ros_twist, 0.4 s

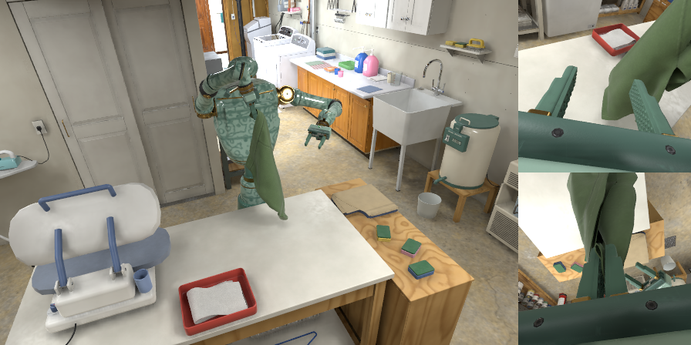R 521 -57 625, 0 21 -98, -100 4 1, 4. L 484 234 408, 68 -65 -34, -68 -73 6, 60. Base. Camera 1886 -350 1162, -84 18 -51, 25 96 -8

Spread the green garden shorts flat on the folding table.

right_twist: {linear: {x: -0.012, y: -0.010, z: 0.000}, angular: {x: -0.30, y: 0.02, z: 0.25}}
right_gripper: {position: 0.000}
left_twist: {linear: {x: -0.005, y: -0.006, z: -0.001}, angular: {x: -0.51, y: 0.41, z: 0.08}}
left_gripper: {position: 0.060}
cmd_vel: {linear: {x: 0.000, y: 0.000}, angular: {z: 0.000}}
